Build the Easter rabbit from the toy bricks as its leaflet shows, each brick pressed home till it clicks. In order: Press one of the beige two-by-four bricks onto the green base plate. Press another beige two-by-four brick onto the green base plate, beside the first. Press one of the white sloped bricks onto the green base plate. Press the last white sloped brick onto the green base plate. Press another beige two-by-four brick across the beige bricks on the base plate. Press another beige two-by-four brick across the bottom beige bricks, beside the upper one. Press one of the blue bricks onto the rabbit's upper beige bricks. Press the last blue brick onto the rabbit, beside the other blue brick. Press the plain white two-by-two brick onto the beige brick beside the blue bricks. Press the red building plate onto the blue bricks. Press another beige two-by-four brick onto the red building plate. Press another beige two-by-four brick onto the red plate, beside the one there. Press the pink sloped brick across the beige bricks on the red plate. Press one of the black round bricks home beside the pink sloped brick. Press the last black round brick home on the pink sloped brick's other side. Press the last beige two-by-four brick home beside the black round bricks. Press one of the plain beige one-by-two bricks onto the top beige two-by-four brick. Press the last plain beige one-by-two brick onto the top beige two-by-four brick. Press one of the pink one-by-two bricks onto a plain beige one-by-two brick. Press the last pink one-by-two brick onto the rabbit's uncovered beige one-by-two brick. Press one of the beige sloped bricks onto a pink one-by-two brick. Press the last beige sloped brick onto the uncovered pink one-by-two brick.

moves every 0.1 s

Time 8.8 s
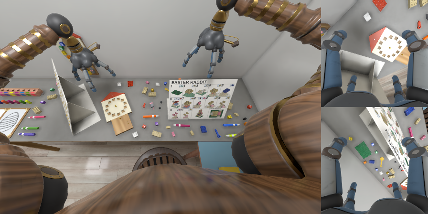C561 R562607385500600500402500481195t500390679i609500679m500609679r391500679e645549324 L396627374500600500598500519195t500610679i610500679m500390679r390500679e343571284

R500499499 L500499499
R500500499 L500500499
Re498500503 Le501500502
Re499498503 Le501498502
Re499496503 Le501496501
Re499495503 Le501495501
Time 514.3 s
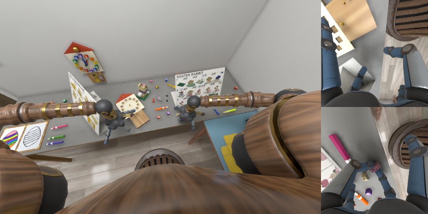C561 R549710339497600505418500442011t500485678i616500676m500515679r384500676e646601314 L430689313500600500585500447080t500549679i643500660m500450679r354500658e340583275

R500492499
R500485500
R495479503
R489475506500501500500
R481473513500504500500
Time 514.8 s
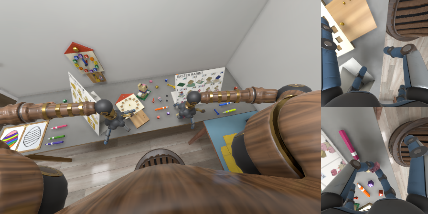C561 R546700341497600505417500444011t500485678i615500677m500515679r384500677e645597317 L430689313500600500585500447080t500549679i643500660m500450679r354500658e339583275

R473472519500506500500
R467473522499509500500
R464474524499513500500
R463474526500514500500
R463475526500514500500
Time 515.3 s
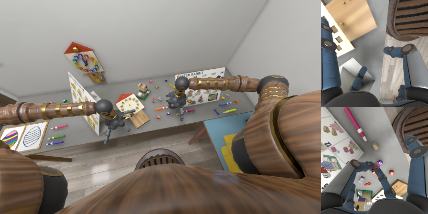C561 R529686353498600504408500461011t500485678i615500677m500515679r384500677e631599332 L430689313500600500585500447080t500549679i643500660m500450679r354500658e340583275

R463477526500514500500
R463478526500514500500
R462479527501513500500
R461481527501513501500e460497526
R460484527500514501500e459496525
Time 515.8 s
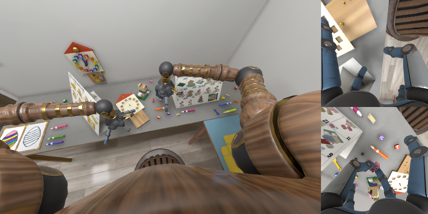C561 R505673369499600503401500489011t500485678i615500677m500515679r384500677e610599347 L430689313500600500585500447080t500549679i643500660m500450679r354500658e340583275

R460486528500514500500
R460488529501514500500
R460489529501513501500
R460492528501513501500
R460495529501514500500e453494514
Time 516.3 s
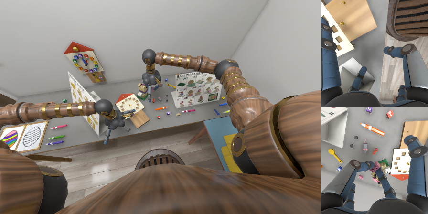C561 R482668385501600502401500517011t500485678i615500677m500515679r384500677e585598357 L430689313500600500585500447080t500549679i643500660m500450679r354500658e340582274

R460497529501514500500
R461498528502513501500
R465500526502511501500
R469500524502510501500
R473501521502507501500
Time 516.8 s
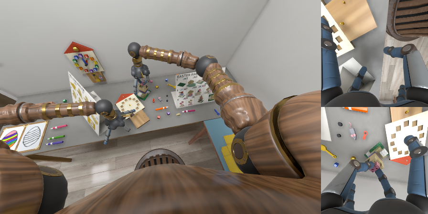C561 R461668400501600502408501538011t500485678i615500677m500515679r384500677e560595361 L430689312500600500585500447080t500549679i643500660m500450679r354500658e340582274

R477502518501504500500e467493501
R482504515501502500500
R487507511502501501500
R494511506
R500511502
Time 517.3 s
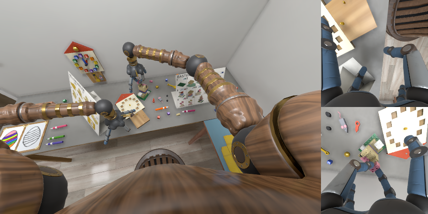C561 R453672406502600503409500542011t500485678i615500677m500515679r384500677e547594360 L430689312500600500585500447080t500549679i643500660m500450679r354500658e341582274

R502507499
R502501499
hold
hold
R501499499
Rt500507497m500488493
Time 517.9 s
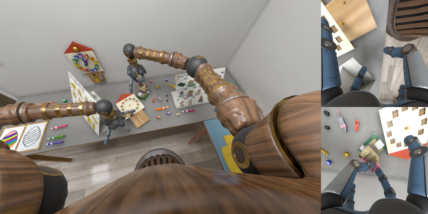C561 R453673406501600503409500541011t500485678i615500677m500515679r384500677e547595360 L430689312500600500585500447080t500549679i643500660m500450679r354500658e340582274

R502499499
R503499499
hold
hold
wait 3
Rt500508495m501490494
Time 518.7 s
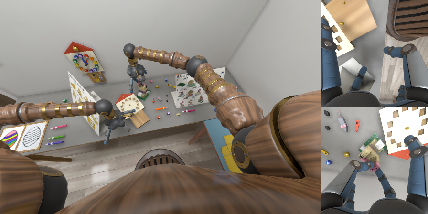C561 R453673406501600503409500541011t500485679i615500677m500515678r384500677e548595360 L430689312500600500585500447080t500549679i643500660m500450679r354500658e340582274

hold
hold
R500502500499501500500
R500506500499502499500
R501506500
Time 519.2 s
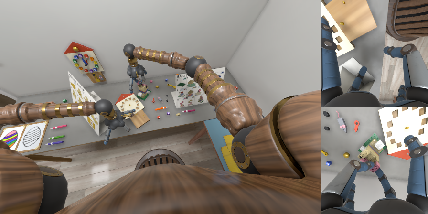C561 R453675406502600502410501543011t500485678i615500677m500515678r384500677e546596360 L430689313500600500585500447080t500549679i643500660m500450679r354500658e340582274

R501505499500501500500
R501503499
R501502499
R501502499
R501503498
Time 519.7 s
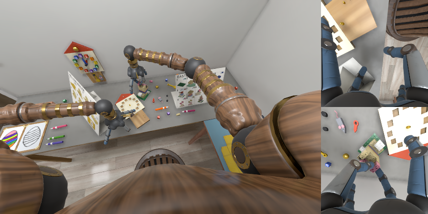C561 R453677406502600502410501543010t500486678i615500677m501516678r384500677e546597359 L430689313500600500585500447080t500549679i643500660m500450679r354500658e340582274

R501504499t500506497m499488494
R501505499
R502506499
R502507499
R501506499
